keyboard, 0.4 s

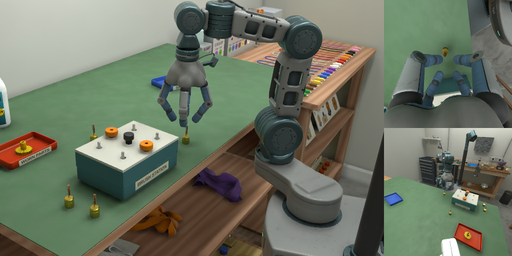R 5 504 1107, 0 100 0, -6 0 -100, 40, tips 0 -29 157, 29 0 157, 0 30 158, -30 0 157. Base. Camera 1653, 2 44 90, 100 -5 0

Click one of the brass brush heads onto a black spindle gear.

> d5 f8 w10 q11
